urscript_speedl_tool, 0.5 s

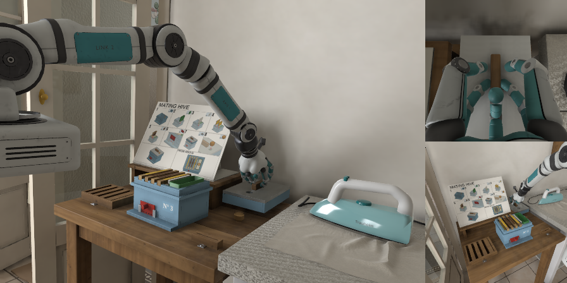R 189 328 1209, 33 82 47, 12 46 -88, 34, tips 0 -38 146, 37 -12 147, 10 12 147, 12 -17 93, -16 -6 148. Base. Camera 1227, 1 15 99, 100 -5 0

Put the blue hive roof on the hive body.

speedl(in_tool([0.008, -0.009, -0.017, 0.00, 0.00, 0.00]), a=5)
rq_move(224)
set_thumb([0.000, 0.000, 0.000])
set_index([0.000, 0.000, 0.000])
set_middle([0.000, 0.000, 0.000])
set_ring([0.000, 0.000, 0.000])
set_little([0.000, 0.000, 0.000])
set_base([0.000, 0.000, 0.000])
